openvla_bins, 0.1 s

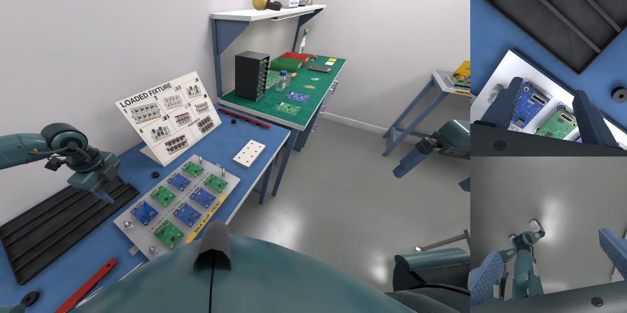R 420 45 331, 0 70 71, 96 21 -21, 110. L -379 107 500, 1 70 71, 15 -71 69, 58. Base. Camera 537, 0 -70 -72

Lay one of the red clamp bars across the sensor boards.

128 128 128 128 128 128 255 111 134 120 129 120 118 134 128 128 128
